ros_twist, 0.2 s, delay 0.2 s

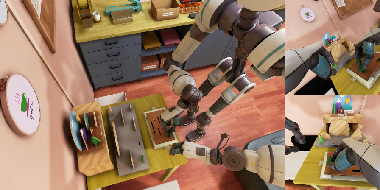R 520 194 64, 17 50 -85, 93 -36 -3, 0, tips 21 48 153, 25 67 154, 9 56 78. L 557 318 146, 35 -32 -88, -77 44 -46, 13, tips 21 -41 153, 30 -74 155, 6 -75 154. Base. Camera 818 464 1039, -23 -48 -85, -91 41 1

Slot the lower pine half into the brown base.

right_twist: {linear: {x: 0.000, y: 0.000, z: -0.012}, angular: {x: 0.00, y: 0.00, z: 0.00}}
right_gripper: {position: 0.000}
right_thumb: {thumb_x: 0.000, thumb_y: 0.000, thumb_z: 0.000}
right_index: {index_x: 0.000, index_y: 0.000, index_z: 0.000}
right_middle: {middle_x: 0.000, middle_y: 0.000, middle_z: 0.000}
left_twist: {linear: {x: 0.000, y: 0.000, z: 0.000}, angular: {x: 0.00, y: 0.00, z: 0.00}}
left_gripper: {position: 0.013}
left_thumb: {thumb_x: 0.000, thumb_y: 0.000, thumb_z: 0.000}
left_index: {index_x: 0.000, index_y: 0.000, index_z: 0.000}
left_middle: {middle_x: 0.000, middle_y: 0.000, middle_z: 0.000}
cmd_vel: {linear: {x: 0.000, y: 0.000}, angular: {z: 0.00}}
